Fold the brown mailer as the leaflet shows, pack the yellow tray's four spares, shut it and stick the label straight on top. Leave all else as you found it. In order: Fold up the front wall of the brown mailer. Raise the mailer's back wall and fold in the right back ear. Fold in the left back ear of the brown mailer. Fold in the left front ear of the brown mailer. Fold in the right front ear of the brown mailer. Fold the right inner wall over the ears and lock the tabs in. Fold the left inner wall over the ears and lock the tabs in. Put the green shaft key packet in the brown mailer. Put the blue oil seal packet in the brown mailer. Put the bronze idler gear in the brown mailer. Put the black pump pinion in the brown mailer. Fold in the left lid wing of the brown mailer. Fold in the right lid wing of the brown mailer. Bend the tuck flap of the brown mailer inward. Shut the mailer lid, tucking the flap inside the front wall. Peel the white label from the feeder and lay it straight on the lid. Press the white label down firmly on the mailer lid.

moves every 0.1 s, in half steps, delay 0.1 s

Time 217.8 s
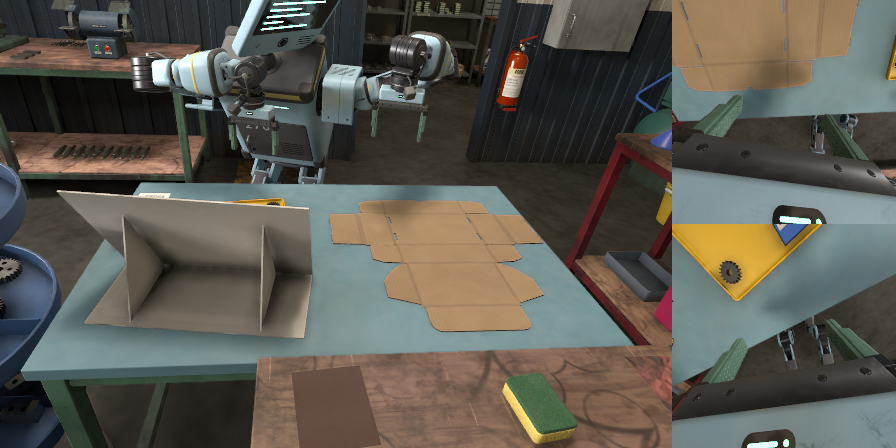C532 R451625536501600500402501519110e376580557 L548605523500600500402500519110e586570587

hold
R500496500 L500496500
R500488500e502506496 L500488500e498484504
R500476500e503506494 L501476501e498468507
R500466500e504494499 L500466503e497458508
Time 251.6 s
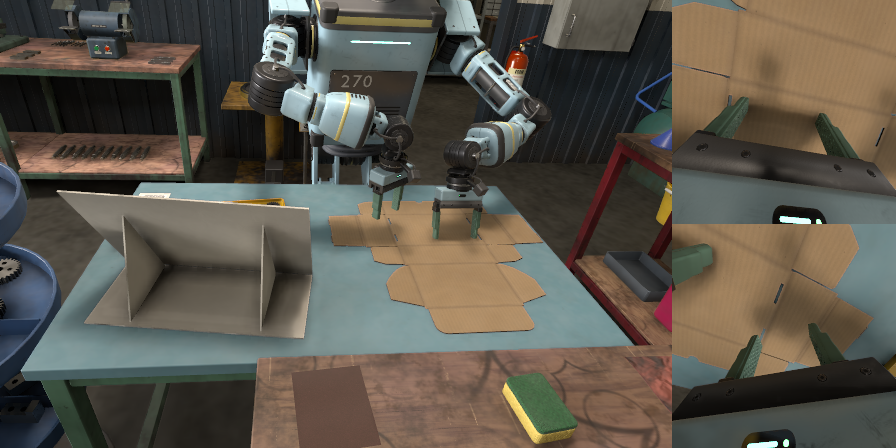C532 R543644491500600499430499429066e468569496 L587656483503595469400500490094e645594550

R523510546499464501500
R523510546499466501500
R522512548499466501500e525500501
R521512546499464501500e527498500
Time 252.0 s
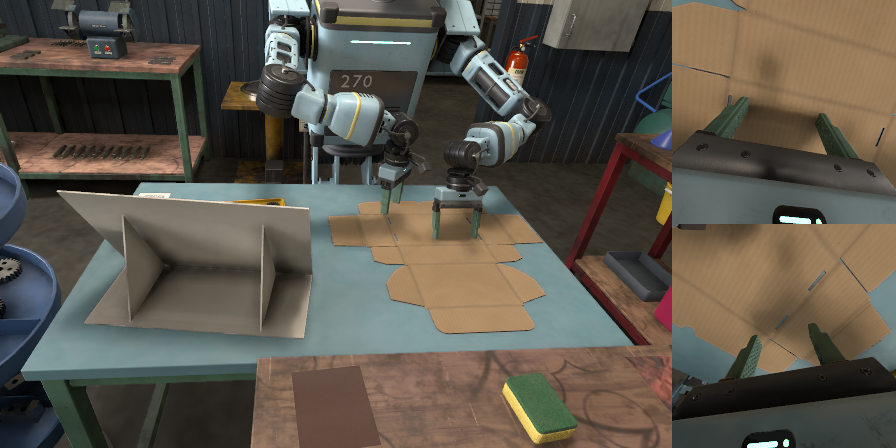C532 R547645500499600497449497414066e473570497 L587656483503595469400500490094e645594550

R522510545500464500500
R523510546500464500500
R522510545499466501500
R522512548499466501500
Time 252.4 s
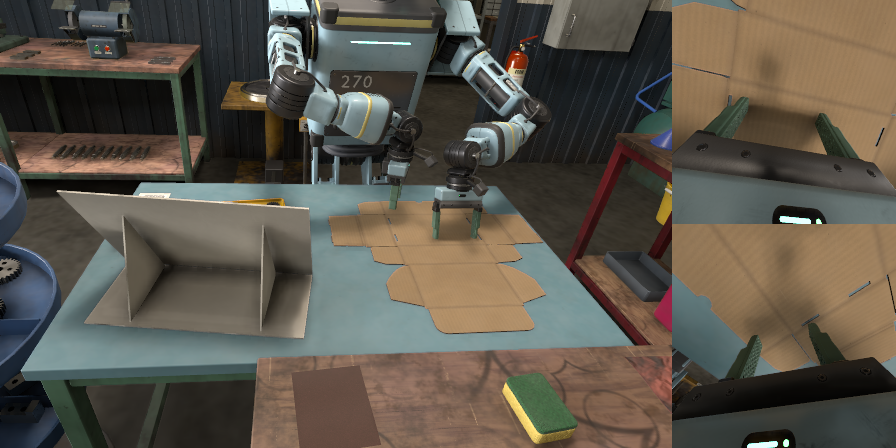C532 R552648513500600495477495403066e479570497 L587656483503595469400500490094e645594550

R522512545499464501500
R521514541499466501500
R519528529499472501500
R516542515500478500500
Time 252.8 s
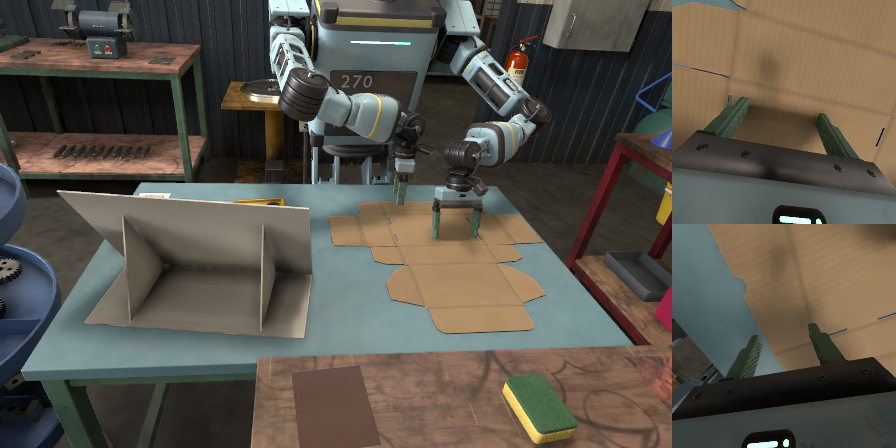C532 R556651523500600494503494400066e486572499 L587656483503595469400500490094e645594550

R510540505500488500500e515516508
R506528497
R502514496
R500514494500500500500
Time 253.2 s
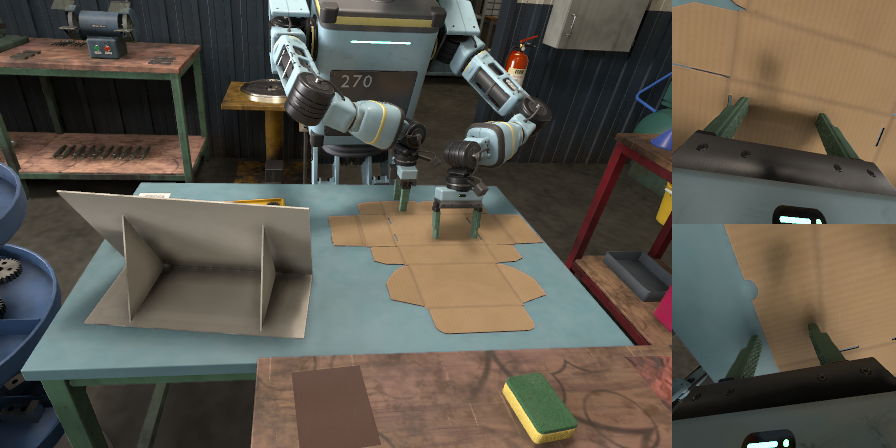C532 R558657524501600494511494401066e490575500 L587656483503595469400500490094e645594550

hold
hold
R502510490
R502508485
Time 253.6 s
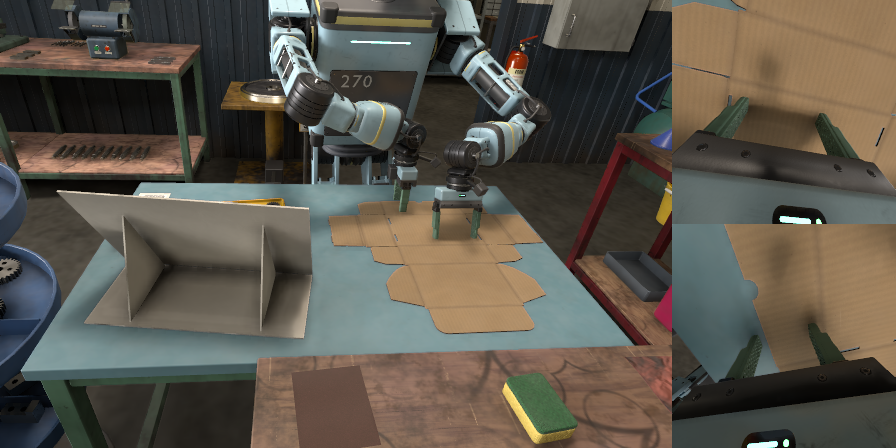C532 R558657524500600495511495401066e490575500 L587656483503595469400500490094e645594550

R502506476
R503506468
L503534506506502500500
R502506482
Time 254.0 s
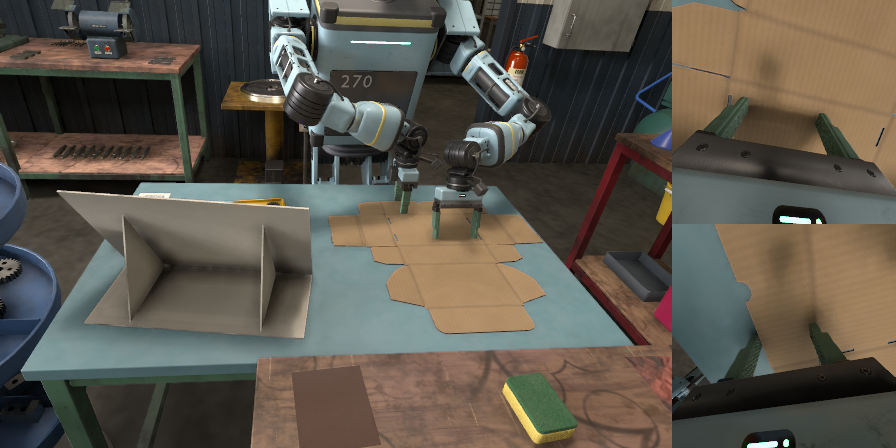C532 R558657522500600495511495401068e489575500 L587656483503595469400500490094e645594550

R502502485
R501496486
R501488486493502498500
R502484485490502498500
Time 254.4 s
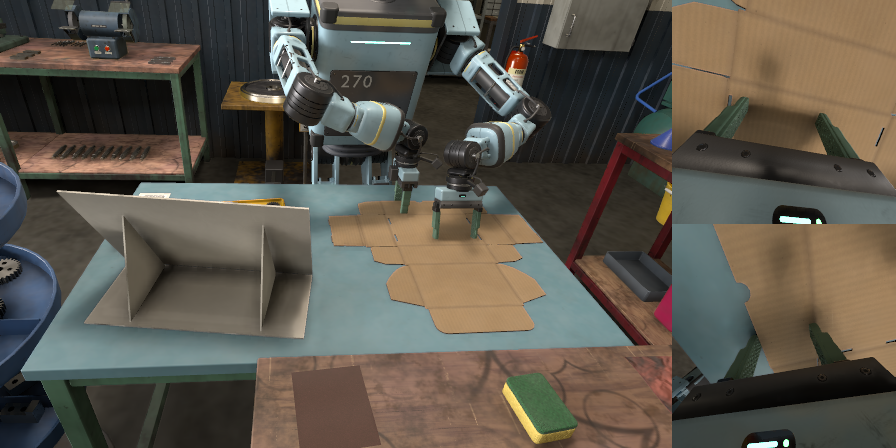C532 R558656522500600495512495401068e489575500 L587656483503595469400500490094e645594550

R502490485
hold
hold
R502490485492502500500
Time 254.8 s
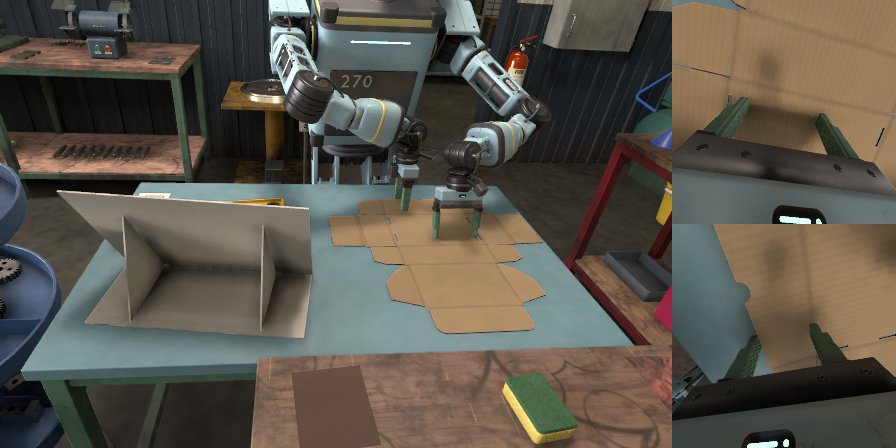C532 R558654521501600492511492401068e489573500 L587656483503595469400500490094e645594550

R502478482485502498500
R502472479482502498500
R504472478482502498500
R502482482
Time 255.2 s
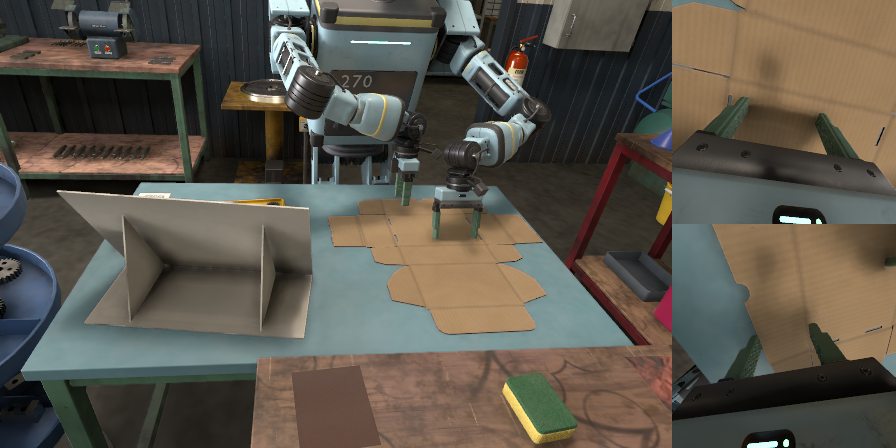C532 R558650519502598482511482402066e490571500 L587656483503595469401500490094e644594550

R502496496
R500500497
hold
R500502500
R499510517513500502500e500504500
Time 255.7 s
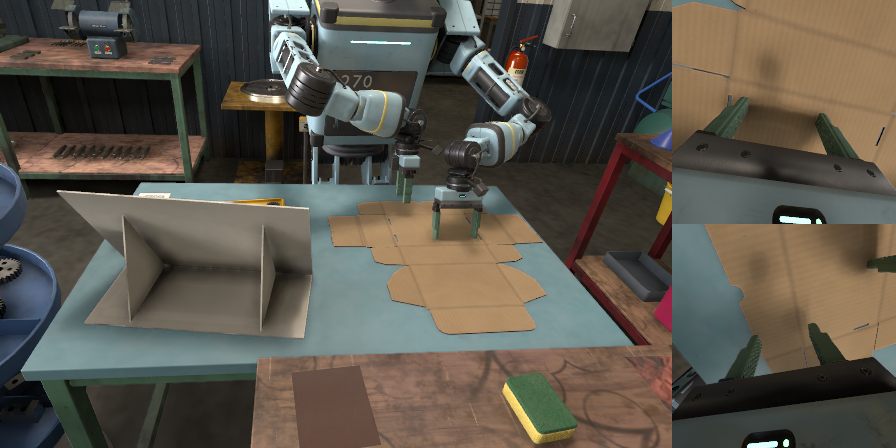C532 R558648519502598480511479403066e491569499 L587656483503595469401500490094e644594550

R499522531524500502500
R499534525521500502500
R500542511511500500500
R501534501506500500500
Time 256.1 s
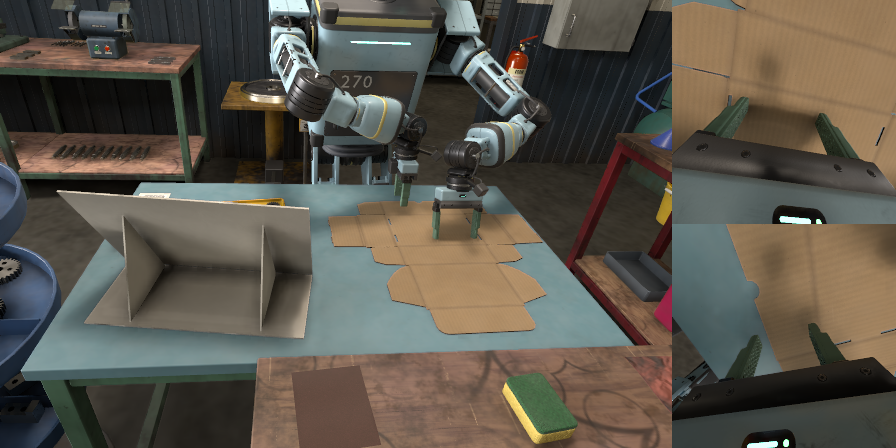C532 R558652524501600491511491401066e490572500 L587656483503595469401500490094e645594550

R502522496
R500510494
hold
hold
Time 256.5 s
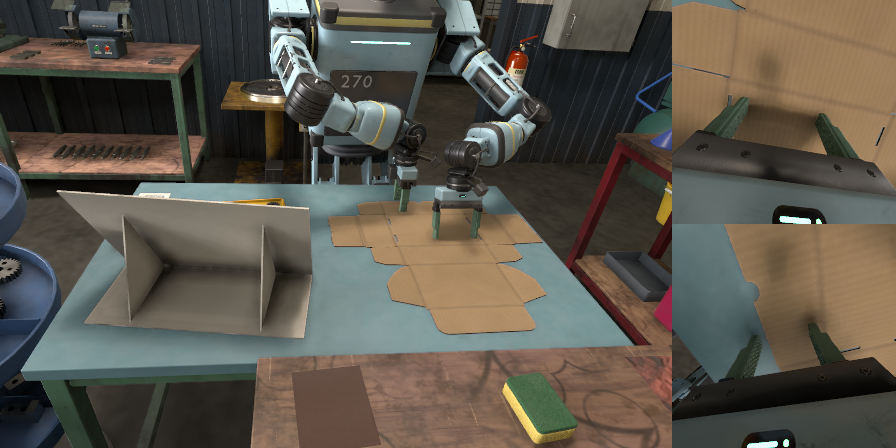C532 R558657524501600494511494401066e490575500 L587656483503595469401500490094e645594550

R501508477
R500508465497498500500
R500508465
R500506476497502500500
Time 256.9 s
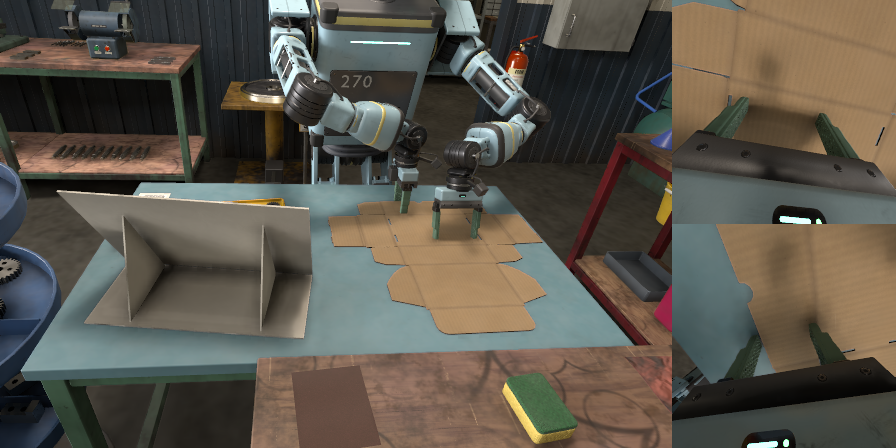C532 R558657521501600495512495401068e489575500 L587656483503595469401500490094e644594550

R499502484497506500500
R498496486494510497500
R496492484495512486500
R496490484496512471500
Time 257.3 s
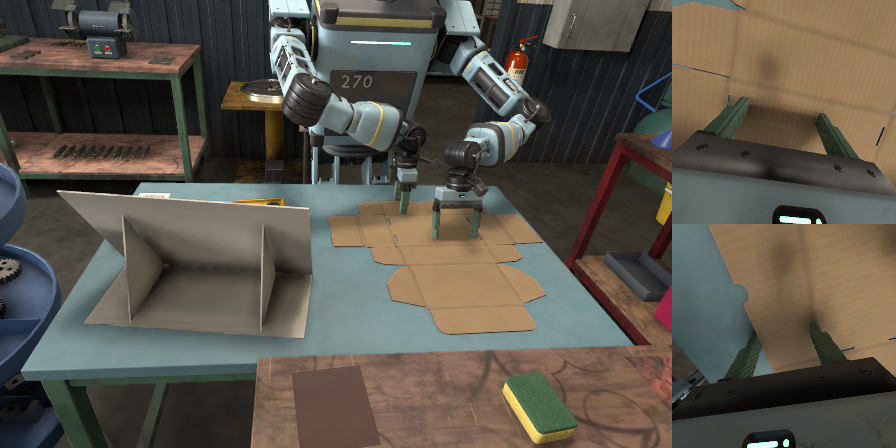C532 R558656521502600495507495400068e488575500 L587656483503595469401500490094e644594550

R499494484497510464500e434504493
R502496487497504464500
R506498486498488477500
R509500495498472491500
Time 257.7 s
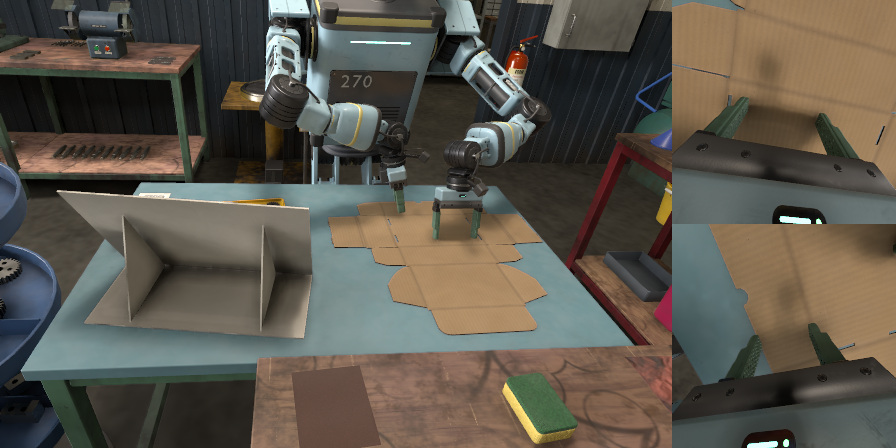C532 R557655520526596494503493400066e475576498 L587656483503595469401500490094e644594550

R507498499486476497500
R504494499478488496500
R501494499483496496500
hold
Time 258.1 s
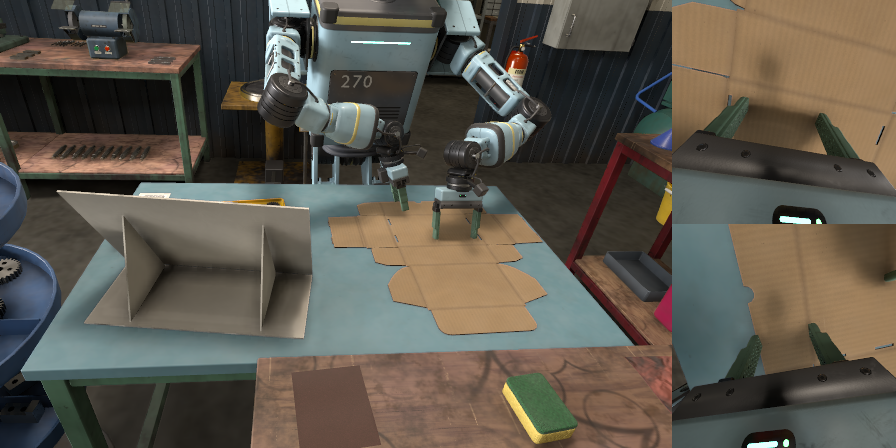C532 R558654520530595488517483403066e474576498 L587656483503595469401500490094e644594550

hold
hold
R500502506505504512500 L504536507
R499502514509506522500 L504540507
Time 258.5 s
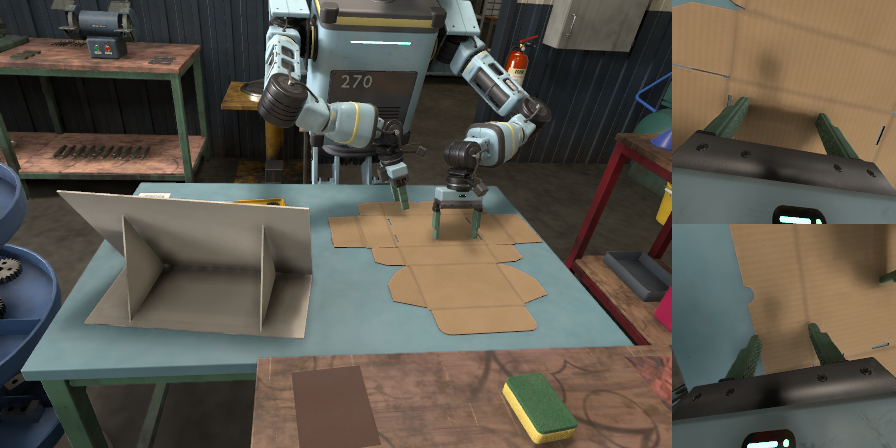C532 R558654520530595487517482403066e474576498 L587656483503595469401500490094e644594550

R499504514507508526500 L504542507
R498508510507508526500e549490504 L504546507
R498512504506508527500
R499514501505508526500
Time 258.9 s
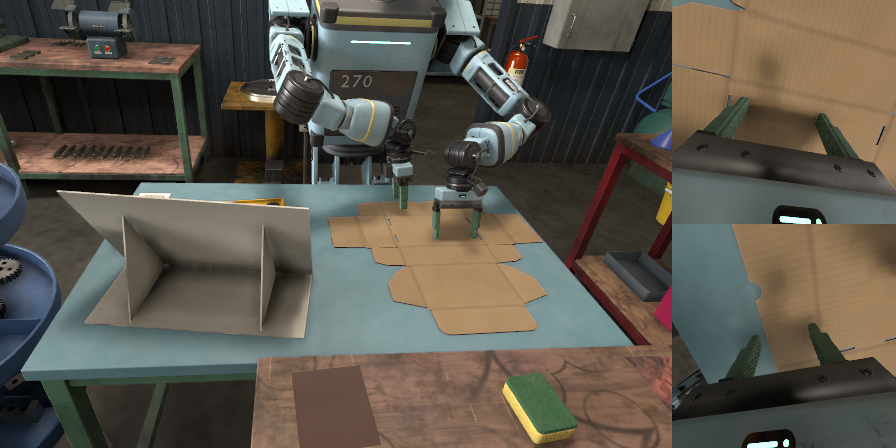C532 R558654523513599491514489402066e484574499 L587656483503595469401500490094e644594550

R501514499
R503512492501502504500
R502510482
R503508470
